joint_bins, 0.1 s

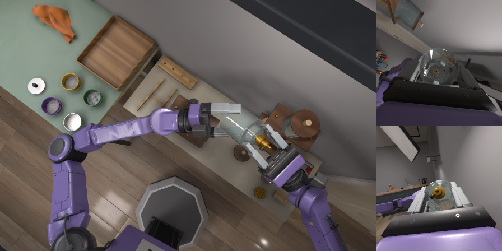R joints 84 58 105 111 17 -20 86, 544 -44 1276, 34 91 23, 94 -35 0, 55. L joints 62 47 123 108 149 13 44, 568 15 1233, 41 -88 23, 37 39 84, 83. Torso joints 768. Base. Camera 428 89 1794, 13 6 -99, 45 -89 0

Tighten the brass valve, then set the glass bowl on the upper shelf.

128 128 128 128 128 128 128 183 128 128 128 128 128 128 128 199 128 128 128 128
